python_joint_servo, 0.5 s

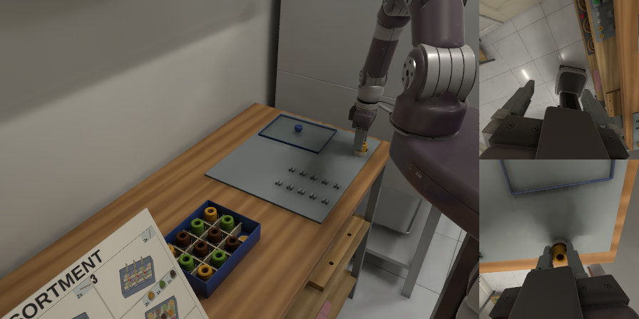R joints 116 39 54 69 0 18 -63, -104 -528 50, 0 0 -100, -80 -60 0, 30. L joints 7 29 1 116 0 34 -7, 425 230 268, 0 0 -100, 0 -100 0, 94. Torso joints 813. Base. Camera 682 311 727, -34 -76 -56, -91 40 0
right.servo_j([2.022, 0.673, 0.936, 1.211, 0.002, 0.316, -1.103])
right.gripper.move(0.030)
left.servo_j([0.116, 0.504, 0.023, 2.017, -0.002, 0.598, -0.115])
left.gripper.move(0.094)
torso.move(0.813)
base.move(0.000, 0.000, 0.000)

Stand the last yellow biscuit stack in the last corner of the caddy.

right.servo_j([2.004, 0.497, 0.942, 1.340, 0.001, 0.356, -1.109])
right.gripper.move(0.024)
left.servo_j([0.117, 0.505, 0.023, 2.016, -0.001, 0.598, -0.116])
